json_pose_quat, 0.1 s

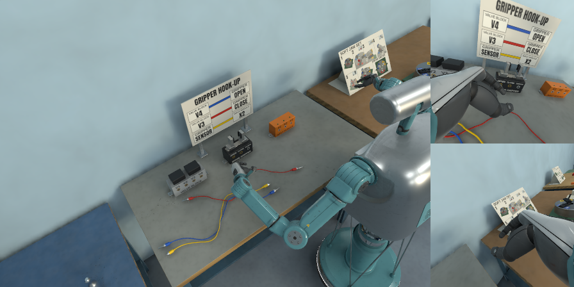R 521 -369 231, 74 35 -57, 43 -90 1, 15, tips 15 26 124, 15 68 125, 6 44 74. L 481 414 155, 21 -79 -57, -96 -26 0, 15, tips 15 -26 124, 15 -67 125, 6 -44 74. Base. Camera -305 915 1301, 64 -29 -72, -53 -84 -14
{"right": {"position": [0.521, -0.369, 0.231], "rotation": [0.099, -0.865, -0.195, -0.452], "gripper": 0.015, "thumb": [0.015, 0.026, 0.124], "index": [0.015, 0.068, 0.125], "middle": [0.006, 0.044, 0.074]}, "left": {"position": [0.481, 0.414, 0.155], "rotation": [0.282, 0.705, -0.537, 0.367], "gripper": 0.015, "thumb": [0.015, -0.026, 0.124], "index": [0.015, -0.067, 0.125], "middle": [0.006, -0.044, 0.074]}, "base": [0.000, 0.000, 0.000]}

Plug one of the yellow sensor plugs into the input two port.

{"left": {"position": [0.461, 0.421, 0.114], "rotation": [0.311, 0.658, -0.593, 0.343], "gripper": 0.014, "thumb": [0.016, -0.026, 0.124], "index": [0.015, -0.068, 0.125]}}
